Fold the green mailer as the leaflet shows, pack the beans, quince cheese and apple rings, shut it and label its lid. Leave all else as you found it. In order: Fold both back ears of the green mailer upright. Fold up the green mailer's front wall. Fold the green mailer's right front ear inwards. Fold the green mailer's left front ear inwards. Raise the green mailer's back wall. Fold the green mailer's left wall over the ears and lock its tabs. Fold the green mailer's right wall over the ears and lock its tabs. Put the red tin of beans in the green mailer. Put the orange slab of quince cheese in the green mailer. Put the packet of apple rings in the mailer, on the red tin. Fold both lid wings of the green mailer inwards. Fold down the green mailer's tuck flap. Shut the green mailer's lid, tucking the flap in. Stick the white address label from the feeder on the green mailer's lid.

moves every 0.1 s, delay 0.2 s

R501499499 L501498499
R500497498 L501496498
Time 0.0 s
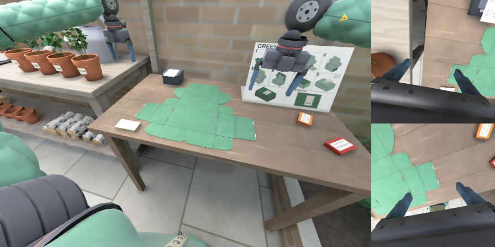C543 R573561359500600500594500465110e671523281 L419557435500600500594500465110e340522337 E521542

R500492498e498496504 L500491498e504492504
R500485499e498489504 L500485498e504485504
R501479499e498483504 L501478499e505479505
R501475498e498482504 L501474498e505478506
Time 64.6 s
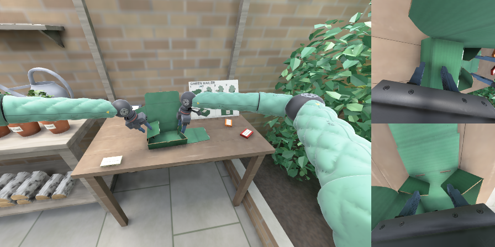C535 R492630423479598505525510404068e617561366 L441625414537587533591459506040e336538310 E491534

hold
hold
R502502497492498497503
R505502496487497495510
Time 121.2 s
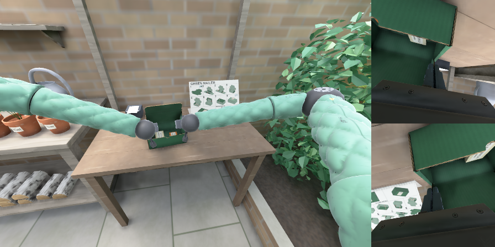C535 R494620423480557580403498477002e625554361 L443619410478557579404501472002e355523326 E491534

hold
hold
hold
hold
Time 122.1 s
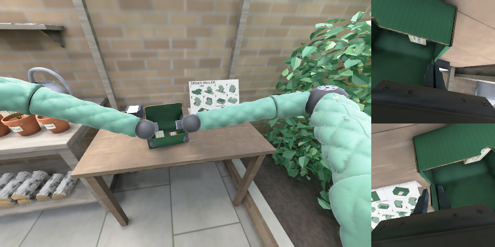C535 R496618418480558579403500475024e627551360 L443619410477557579404501472002e355522325 E491534

R525445489488479481500e521442473
R519443498488477480508e511444477
R509448507488475480500
R497454515487472481509
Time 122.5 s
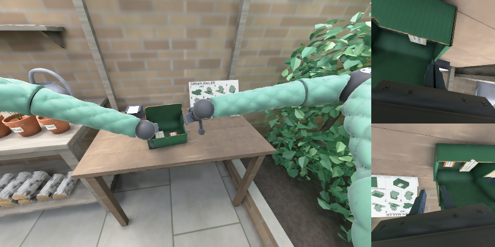C535 R506601409476572565414516451036e639532349 L443620410478557579404501472002e355523326 E491534

R484463522487470484500
R476470527487469486509
R472472529487468486500 L499499499
R468476527487467487507
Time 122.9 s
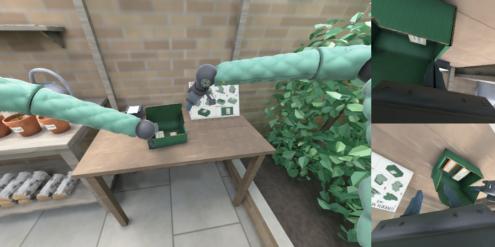C535 R506583415476588542446524419053e635516347 L443620411478557579404501472002e355523326 E491534

R460484522488467489500
R453498515489470491500e431508535
R449513505492477494500e434512531
R451520498495482496500e442517526
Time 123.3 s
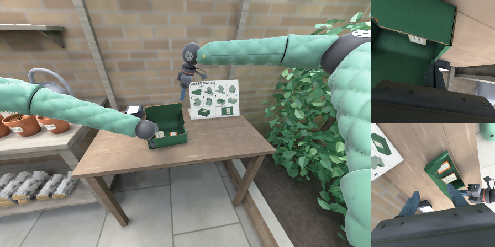C535 R493573427481597513493512401069e614513358 L443620410478557579404501472002e355523326 E491534

R460520496496487498500e451519521
R472514496497491499500
R487506498
hold
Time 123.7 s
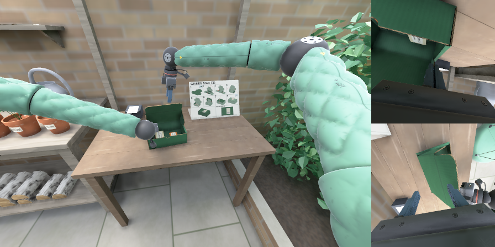C535 R473581428486599498522501402069e592517368 L443620410478557579404501472002e356523325 E491534

hold
hold
hold
R503503492
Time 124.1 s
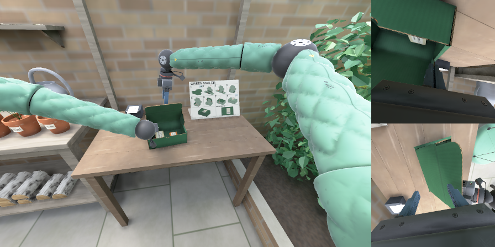C535 R469583427486599496525500403069e589518369 L443619410478557579404501472002e355522325 E491534

R505508484
R506512482
R505514483
R505520485497500499500
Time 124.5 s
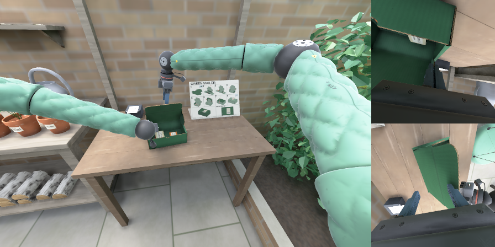C535 R470585425486599497525500403069e591519369 L443619410478557579404501472002e355522325 E491534

R504523487494499498500
R503525491492499498500
R502525494490500497503
R501524498490500497503e483521509
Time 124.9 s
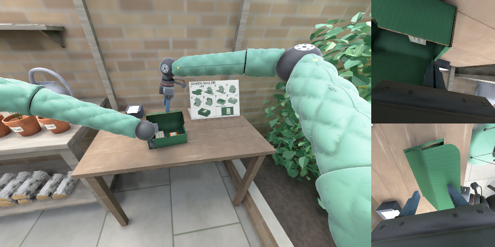C535 R472592419487599493525496403068e593522369 L443620410478556580404501472002e355523326 E491534

R500522500492500498503e482520509
R500514500495500499500e485515507
R501507500
hold
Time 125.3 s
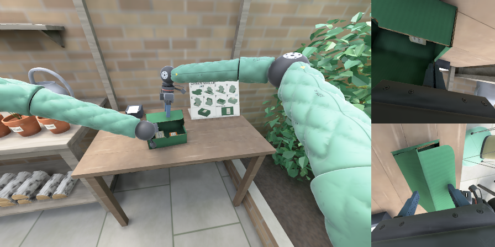C535 R472601418491597479524482405072e589528372 L443620410478556580404502472002e355523325 E491534

hold
hold
hold
hold
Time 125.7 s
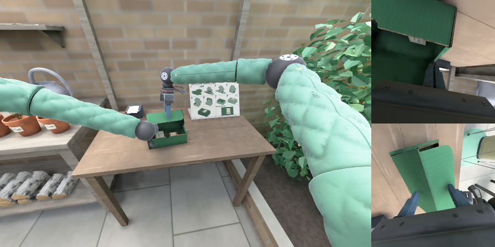C535 R472602419492597477524479405072e588529372 L443620410478556580404501473002e355523325 E491534

R501500499
hold
L500498499500499500518
hold
hold
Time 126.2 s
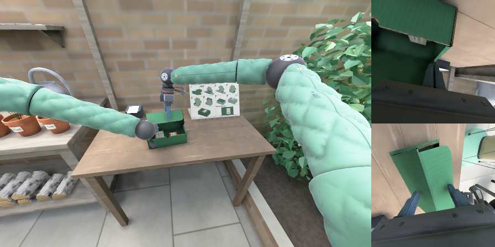C535 R472602418491597477524480405072e588529372 L443620410478557579404502472002e355523325 E491534

L501499499500500500500
L501499495499501500500
L498497480496503501500
L491493465491504501507e484490482
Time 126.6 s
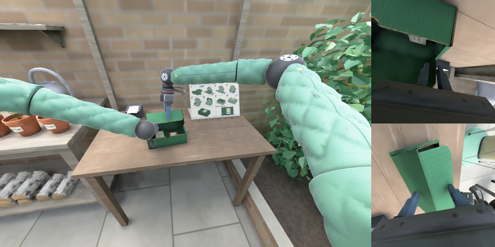C535 R472602418491597477524480405072e588529372 L443620410478557579404502472020e355523325 E491534

L472488468482503497500e473478465
L454484484473500494508e465479455
L452486506469499491500e466504464
L461492523469498491509e476533487
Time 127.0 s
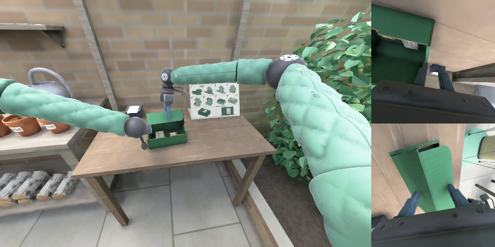C535 R472603418491597477524480405072e588529372 L435617399482571568403499476035e348517316 E491534

L473501538469499491500e497537513
L485507548470500492508
L493507554472500493500
L496506553474500493510
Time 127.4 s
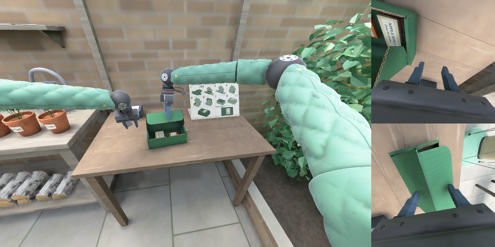C535 R472603419492597477524480405072e589530373 L420615411492595529403500475052e338524308 E491534

L501508550476500492500
L510510546478501491500
L526513540482501490507
L544517531488501489500
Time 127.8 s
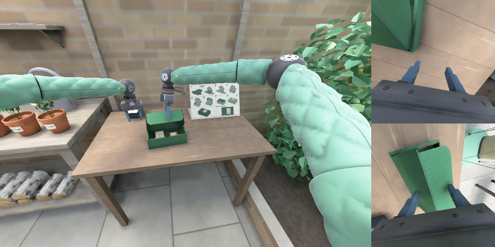C535 R472603418491597477524480405072e588529372 L419619433504600492403501475062e353533326 E491534

L557520521493501488507
L562521515496501488500e551536530
L557520507498501489504
L550520497499500491500
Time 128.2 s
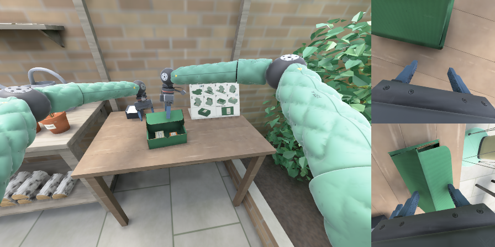C535 R472603418491597477524480405072e588529371 L437627445520595475404514475076e373547342 E491534

L536518487499500494500
L522513479
L509507480
L503503488
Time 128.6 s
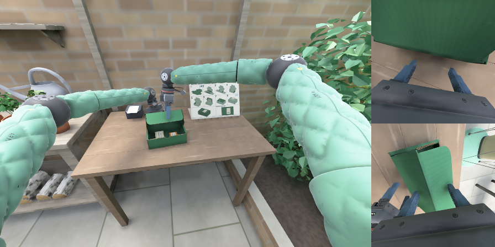C535 R472603418491597477524480405072e588529371 L456636443530591472406524476080e382555347 E491534

hold
hold
hold
hold
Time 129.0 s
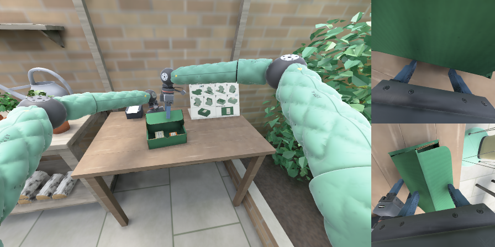C535 R472603418491597477524480405072e588529372 L457637440531591473406524476080e379556346 E491534

hold
R502505496508500502496
R504509493515500503495
R504509492515500504500
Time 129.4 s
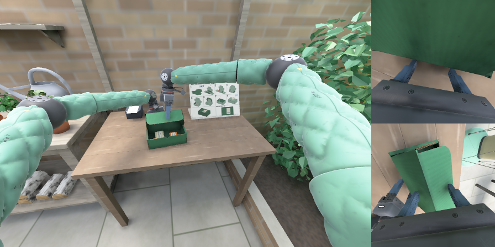C535 R472603418491597478524481405072e588529371 L457637439531591473406524476080e379556346 E491534

R503507494513499504500
R501507496511499503500
R501507496511500502497
R501507496511500503500
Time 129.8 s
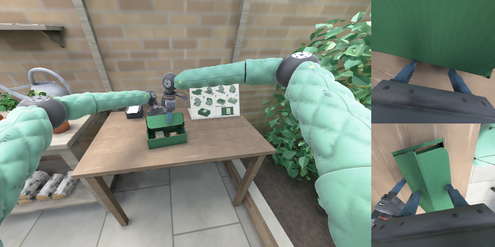C535 R473607415486599498525501403067e595527369 L457637440531591473406524476080e379556346 E491534

R501507496510500503496
R501507496510500503500
R501507496511500503497
R501507497511500503500
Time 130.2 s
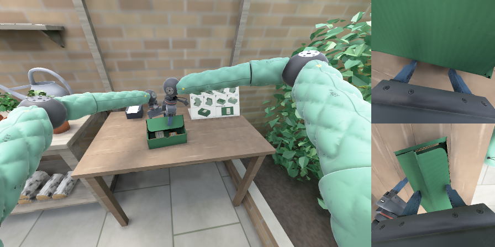C535 R473610414482598512525516404061e600526368 L457637440531591473406524476080e379556346 E491534

R501507497511500502500e501502500
R500507497511500502500e499502501
R500507497512500503496e500504501
R500509498514500504500
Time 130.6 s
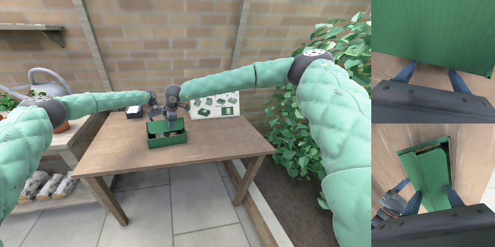C535 R474613413479594527524532408059e603525366 L457637440531591473406524476080e379556346 E491534

R501512497515500504500
R501512496514500503500
R501512496512500503503
R501511496509500502500
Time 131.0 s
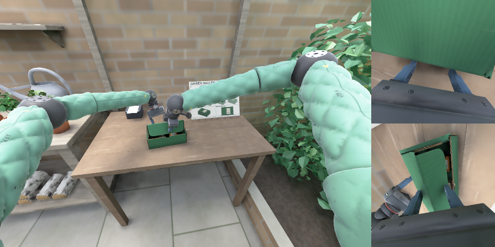C535 R474617412474586545522550416055e605525366 L457637440531591473406524476080e379556346 E491534

R501510496505500501507e497513504
R501505496499500500500e494505503
R500501496493501498503e494497502
R501499495490501497500e492496502
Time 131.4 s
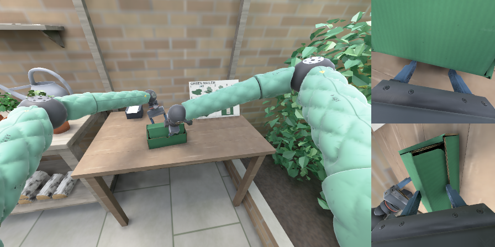C535 R474621410472580553521559422063e606530366 L457637440531591473406524476080e379556346 E491534

R501499495488500497509e492497502
R501499493486500496500e491498503
R502499492483500496500e489500504
R502500492481500495500
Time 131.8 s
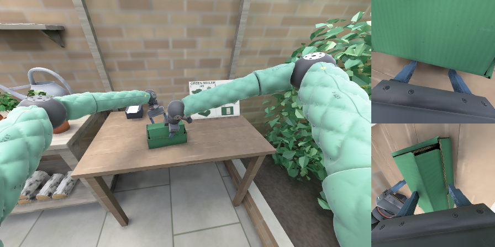C535 R475621409475588541522546414075e605527366 L457637440531591473406524476080e379556346 E491534

R502502494481500495500
R501505494482500495500
R500508494483500496500
R500510495485500496500
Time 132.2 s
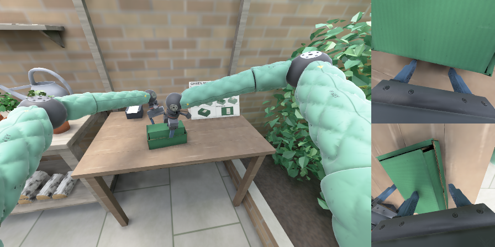C535 R476622406481597517524521405075e602526367 L457637440531591473406524476080e379556346 E491534

R501512496488500497500
R501511498493500498500
R500511498497500499500
R500506499
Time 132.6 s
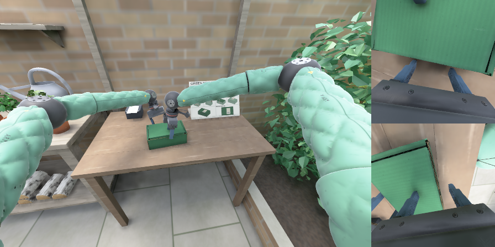C535 R476626405486599498525501403075e599531369 L457637440531591473406524476080e379556346 E491534

R500502499
hold
hold
R507490500499503499500e499498500 L490480502502501506492
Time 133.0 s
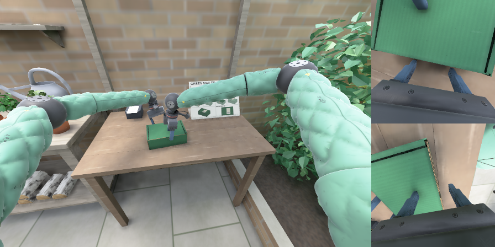C535 R476628405486599497525501403075e598533370 L457637440531591473406524476080e379556346 E491534

R513477501499508498497e505489496 L479461505505503511482
R519466504499514498500e508485494 L470445507508508516500
R520465506499519497493 L465447506511513518485
R518469512499523497500 L464454509514520519500
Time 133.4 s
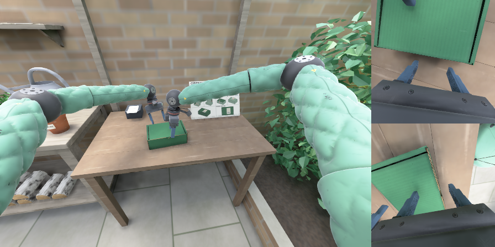C535 R479622405488599497517500402075e600529368 L452628441520595476403516479063e379549345 E491534

R515477516498525497495 L463467511517525518496
R512485518498526498500 L465479511517529517500
R510487519499526498494e493493500 L467485511517530515497e490481490
R509488518500526497500 L470489510517530514500
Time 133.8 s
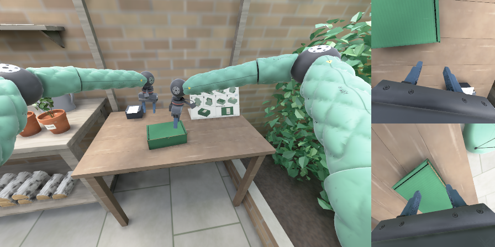C535 R486611411491600499484497401063e604522365 L436611446491599496401491510053e376531342 E491534

R509488518500526497495 L471490509518530514500
R509489517499527498500 L471495510518531514500
R508490518499527498494 L470499511517531514496
R508490518499526498500 L469504512517530513500
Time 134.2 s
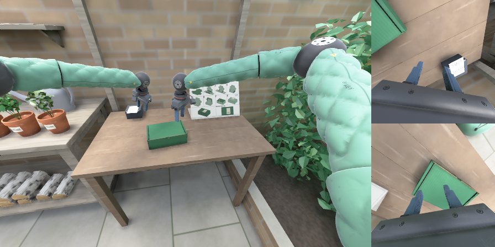C535 R491607419494600500448497415052e604517364 L424607450475593529419464546050e368522334 E491534

R508490519500526498495e486496503 L468509512517530513500e474512484
R509491518500526498500e486495503 L467516511517530513500e473518484
R509490518499527498494 L466520510518531514500e469531483
R509490518499526498500 L469522508516528513500e470538484
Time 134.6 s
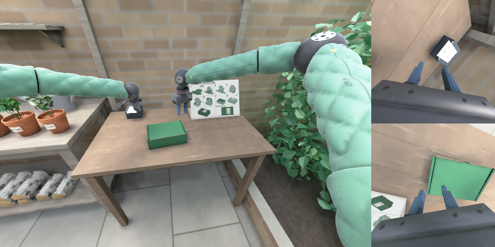C535 R494603427497600501419498441041e602514363 L411610456478577560453438563046e356522325 E491534

R508491516499524498500 L474520507513524510500e475542487
R506494510500515498500 L485511504508515506500e486530493
hold
hold
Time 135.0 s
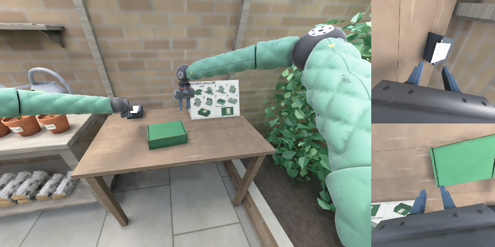C535 R497600434499600500404499470035e599510363 L400618460492561579486421560046e342534316 E491534

L502497499
hold
hold
L499499500
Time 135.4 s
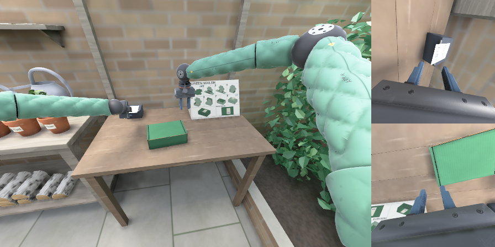C535 R498600435500600500403500475035e598510363 L399619460495559581491419558046e340537315 E491534

R500499499 L500499500
hold
hold
hold
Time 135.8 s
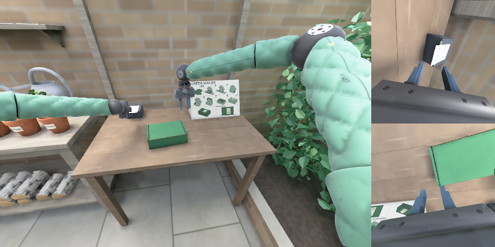C535 R498600435501600500403501475035e598510363 L398619460495559581490419558046e340537315 E491534

hold
L498509516
R501499499 L495518533501501500500
L495519536e528517531
L495511530
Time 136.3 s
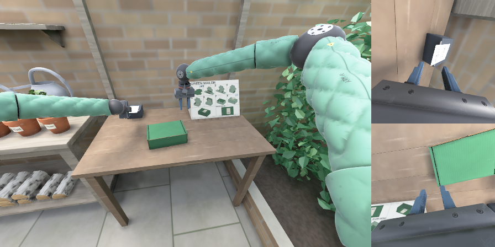C535 R498600435501600500403501475035e598510364 L398621463495559581490419558046e341538317 E491534

L497503520500500500500
L499499510
L500497503
hold
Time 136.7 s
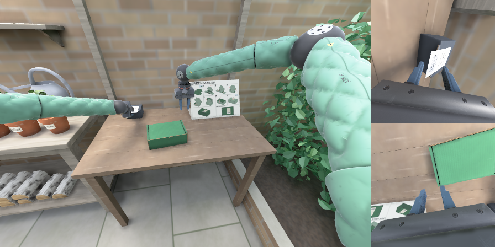C535 R498601435501600500403500475035e598510363 L396627475496558581491419558046e349542324 E491534

hold
L501499499500500500460
L501499499500500500460
L501498499500500500460
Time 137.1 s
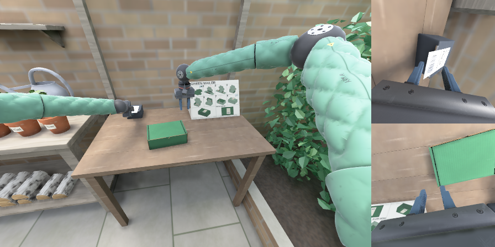C535 R498600435501600500403501475035e598510363 L395627477496558581491419558046e350542325 E491534

hold
L501497499500500500475
hold
hold
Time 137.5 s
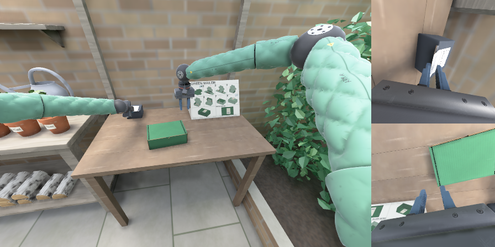C535 R498600435501600500403501475035e598510363 L395627477496558581491419558003e350542325 E491534

hold
hold
L501502497499500500500
hold
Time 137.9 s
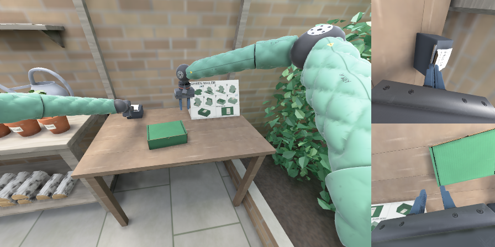C535 R498600435500600500403500475035e598510363 L395626477496558582491418557000e350542325 E491534

hold
L501482496
L502461494e507474501
L507443490e503471497
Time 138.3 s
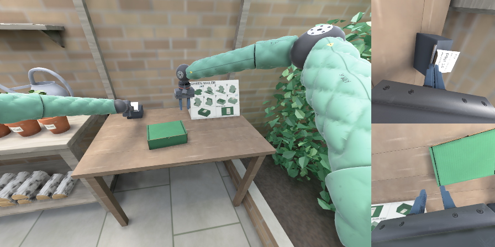C535 R498600435501600500403500475035e598510363 L395626477496557582491418557000e349543325 E491534

L515444484e498484495
L528458476499499500500
L542473468500498500500
L550489464500498500500
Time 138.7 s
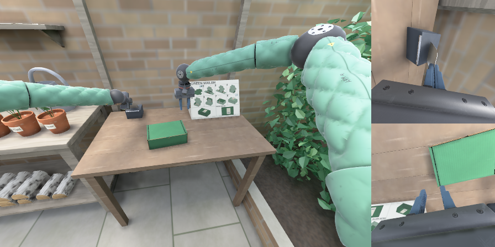C535 R498600435500600500403500475035e598510363 L398607473496558581491419558000e347532320 E491534

L551495463500498500500e509498508
L551497463500498500500e512498511
L554497461500498500500e515499514
L553498461500498500500e517500516
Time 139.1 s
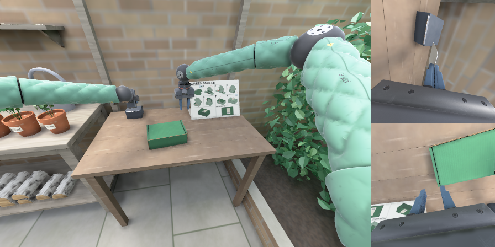C535 R498600435501600500403500475035e598510363 L416600460494558581489419558000e346529318 E491534

L552497462500498500500e519499517
L551497463500498500500e521498518
L551498463499498500500
L552498462499498500500
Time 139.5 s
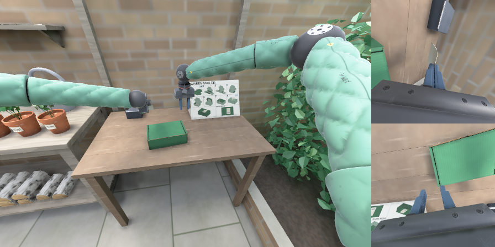C535 R498600435500600500403500475035e597510363 L436600445492558581488419557000e351526322 E491534

L552498462500498500500e530500523
L550500463500498500500e533500524
L547503466500498500500e534502524
L532513477
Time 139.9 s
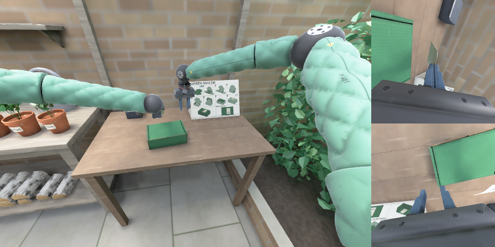C535 R498600435500600500403500475035e597510363 L460599428489558581486419557000e360524329 E491534

L517521488
L506516496
hold
hold
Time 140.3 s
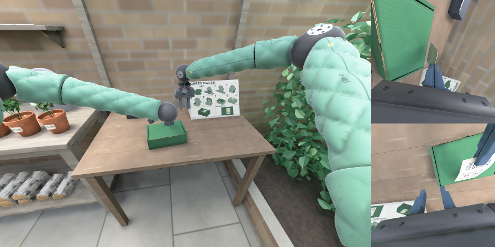C535 R497600435500600500403500475035e597510364 L474604418488558580485419557000e369526337 E491534

hold
hold
hold
R489504498 L499506499500499500500
